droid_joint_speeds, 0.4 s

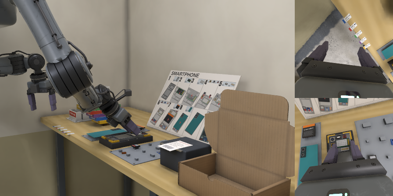R joints 15 31 -65 95 27 -53 -133, 497 -138 870, 71 -2 -71, -3 -100 0, 41. L joints -32 1 1 131 -12 -92 -132, 273 244 928, 12 3 -99, 59 -81 5, 94. Torso joints 571. Base. Camera -178 -1126 1180, 60 79 -15, 80 -60 0

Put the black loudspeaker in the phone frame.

[-0.01, 0.04, 0.01, 0.06, 0.00, -0.02, 0.00, 0.56, 0.00, 0.00, 0.00, 0.00, 0.00, 0.00, 0.00, 0.00, 0.000, 0.000, 0.000, 0.000]
